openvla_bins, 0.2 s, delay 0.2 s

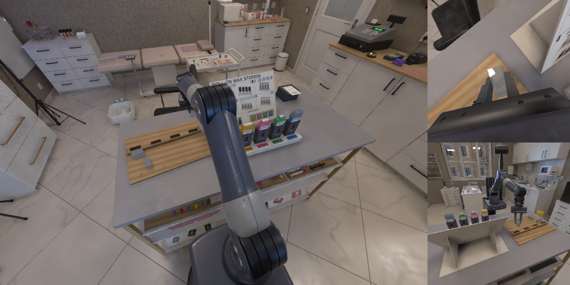R -113 -175 892, 2 37 93, 100 -1 -2, 27. Base. Head -18 48. Camera 1575, 0 -67 -74

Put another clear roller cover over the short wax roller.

173 130 116 129 152 148 3 128 128 128 128 128
